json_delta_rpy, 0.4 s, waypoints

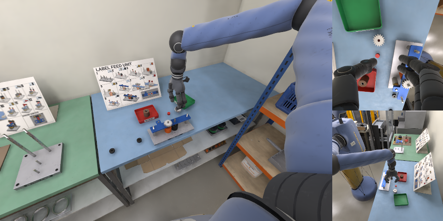R 712 -284 131, -1 1 -100, -98 -19 1, 55, tips 0 -39 176, 15 39 178, -15 38 178. Base. Camera 135 -33 674, 68 -22 -70, -32 -95 0

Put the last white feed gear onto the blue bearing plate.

{"arm": {"position": {"x": 48.1, "y": -42.3, "z": -56.9}, "rotation": {"roll": -0.7, "pitch": -0.6, "yaw": 1.6}, "grip": 0.37, "thumb": {"thumb_x": 0.0, "thumb_y": -0.2, "thumb_z": 0.0}, "index": {"index_x": 0.0, "index_y": 0.1, "index_z": -0.1}, "middle": {"middle_x": 0.0, "middle_y": 0.2, "middle_z": -0.8}}}
